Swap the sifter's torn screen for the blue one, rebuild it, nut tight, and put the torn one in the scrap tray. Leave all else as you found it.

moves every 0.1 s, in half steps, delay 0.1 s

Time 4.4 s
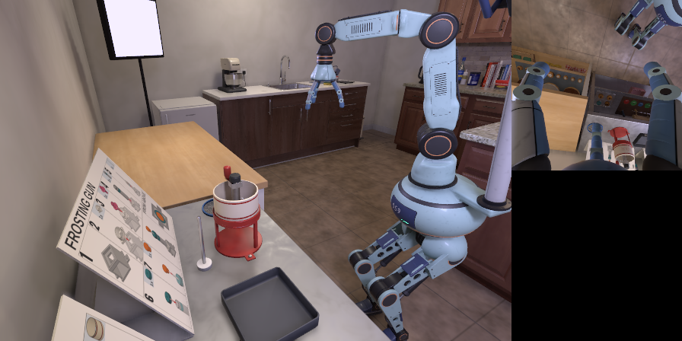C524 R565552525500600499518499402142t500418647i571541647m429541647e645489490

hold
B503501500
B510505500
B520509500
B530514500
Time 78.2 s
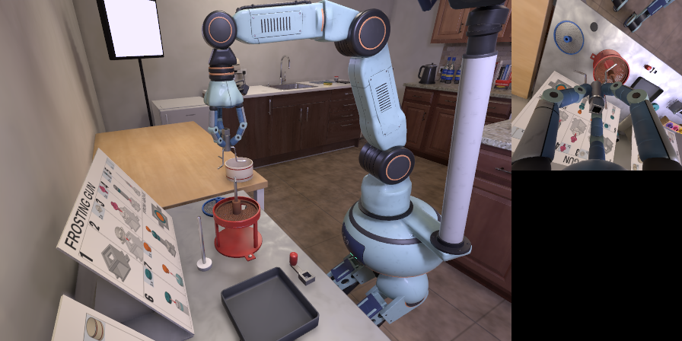C524 R479554418500600500546499411016t500483646i514507646m487508646e564494435

R460500600
R460500600
R458502600
R457504599
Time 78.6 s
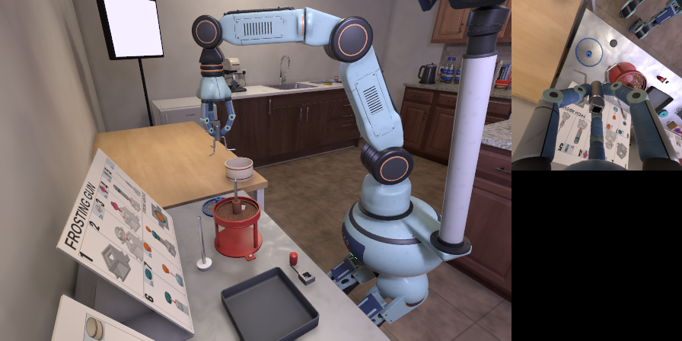C524 R470554439500600499546499411016t500483646i514507646m487507646e557497439

R458508600
R459516598
R460526595
R461542591
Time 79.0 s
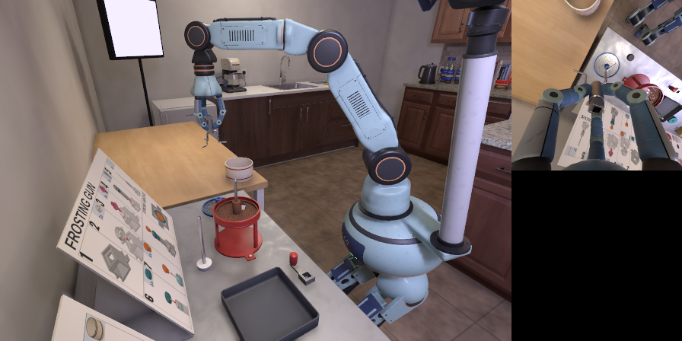C524 R461555461500600499546499411016t500483646i514507646m487507646e546503446

R464556583
R470572572
R476584559
R483594543
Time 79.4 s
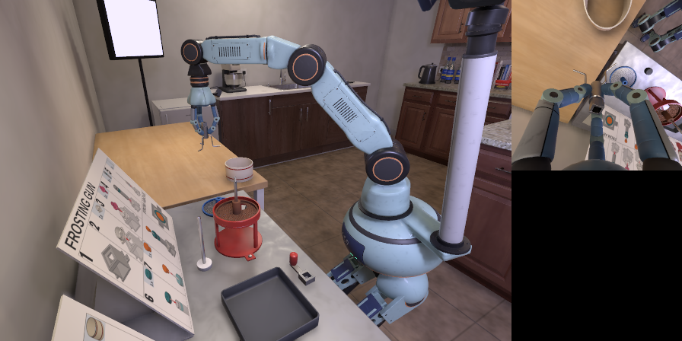C524 R453567479500600500546499411016t500483646i514507646m487507646e536512455

R487600531500500500500i483493490m515489490
R491604521
R496604510
R499594503
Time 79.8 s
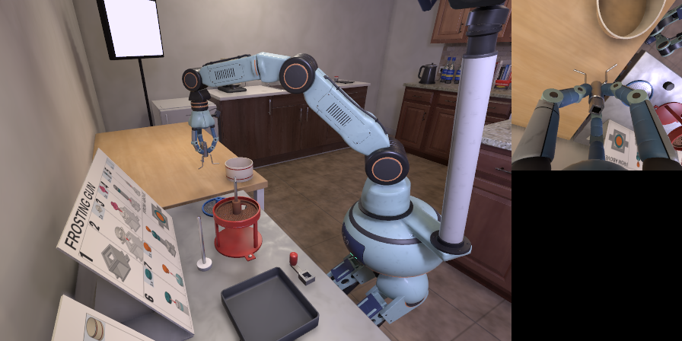C524 R450586486501600499546499411016t500483646i514508646m487507646e532518459

R500582500
R500556500
R502534499
R502516499
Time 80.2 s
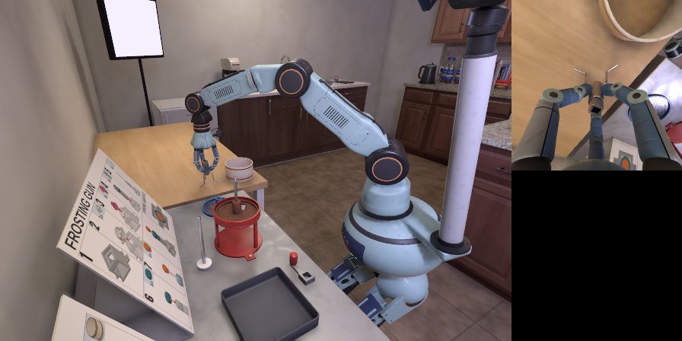C524 R450606487501600500546499411016t500483646i514508646m486507646e529521460

Ri484491491m516491490
hold
hold
Rt500506497i492496496m508495496
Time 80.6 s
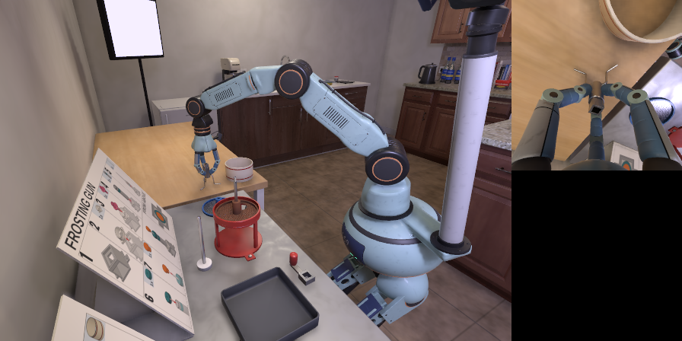C524 R450609487500600500546500411016t500483646i514508646m486507646e529521460

Rt500499500i499500500m500499500
Rt500498500i502501500m498501500
Rt500496500i503502500m496502500
Rt500490500i509506499m489506499
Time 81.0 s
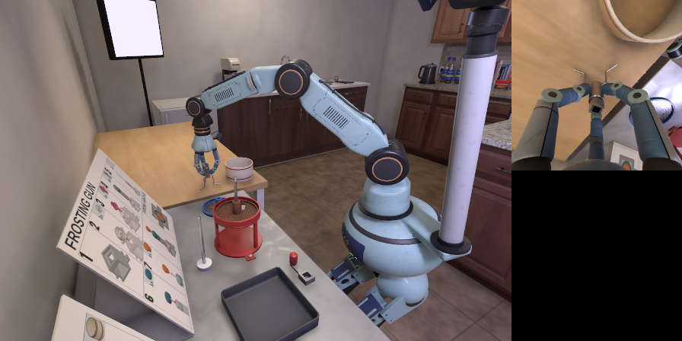C524 R450608487500600500546500411019t500481646i515509647m485508647e529521460

Rt500489500i510506500m489507500
Rt500494500i507504500m493505500
hold
hold
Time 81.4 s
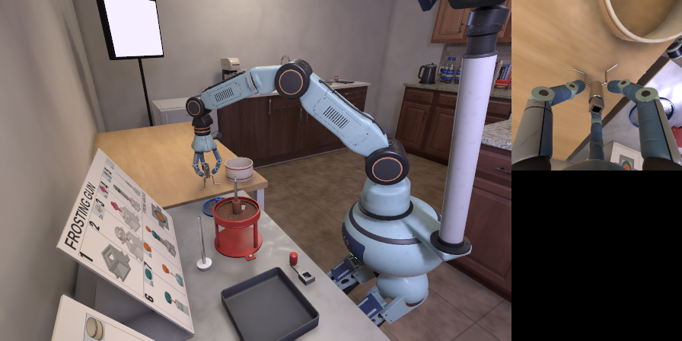C524 R450608487500600500546500411041t500471646i524514646m475514647e529521460

hold
R500482500
R499460498
R501434497
R502414495
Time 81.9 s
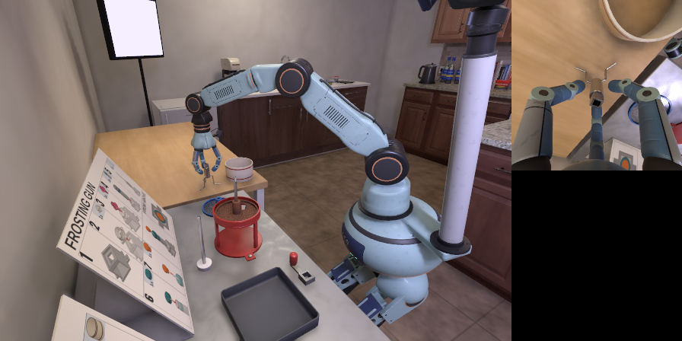C524 R450604487500600500546500411041t500471646i525514646m475514647e530520459

R506400487
R509394475
R516396459
R523406444
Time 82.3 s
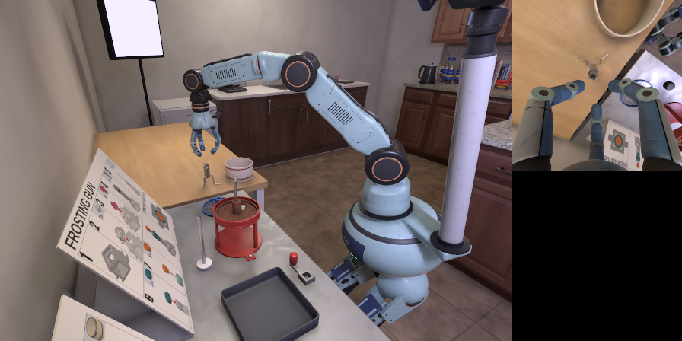C524 R451584484500600500546500411041t500471646i525514646m475514647e534515457

R531422427
R536438417
R538456405
R540470400
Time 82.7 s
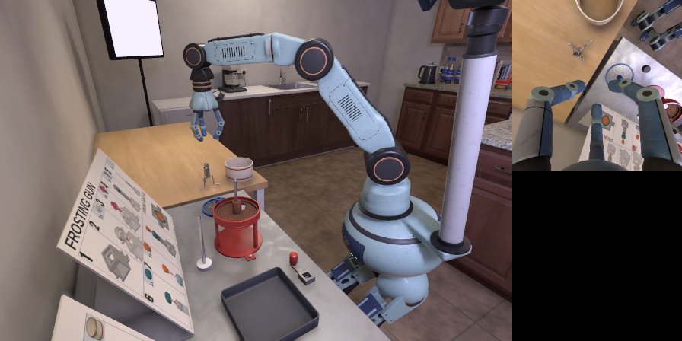C524 R457566469500600500546500411041t500471646i525514646m475514647e542506450

R543484397
R544492394
R542498395
R542500395
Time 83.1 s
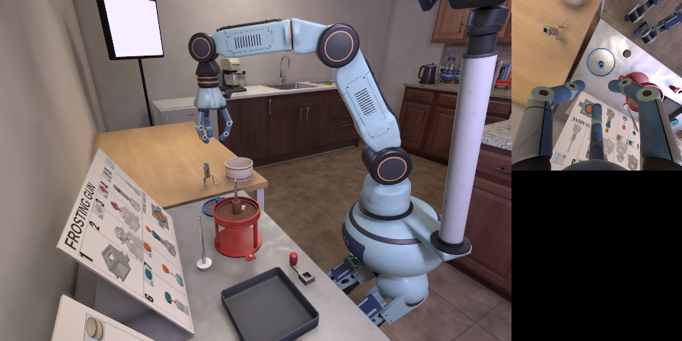C524 R466562450500600500546500411041t500471646i525514646m475514647e554498441

R543500397
R544500394
R544500394
R543502397498500501500
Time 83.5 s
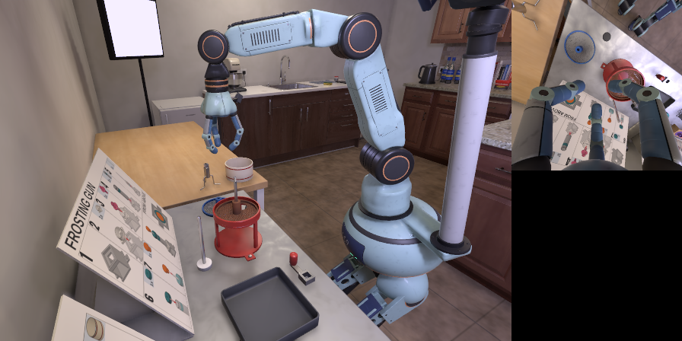C524 R476562424500600500546500411041t500471646i525514646m475514647e562494436

R539512403
R533524416
R522548446
R509568479
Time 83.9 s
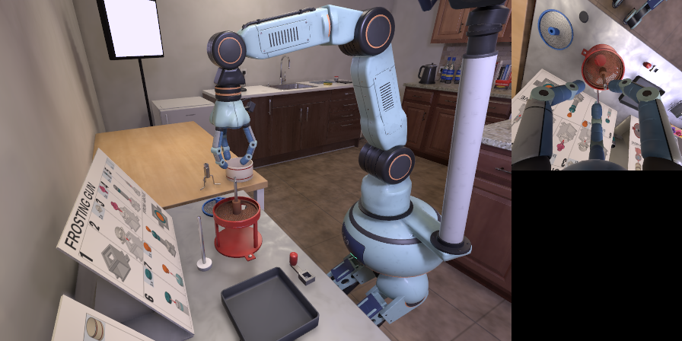C524 R485564403500600500546500411041t500471646i525514646m475514647e567493433

R501576497
R498576501
R498576501
R500572500
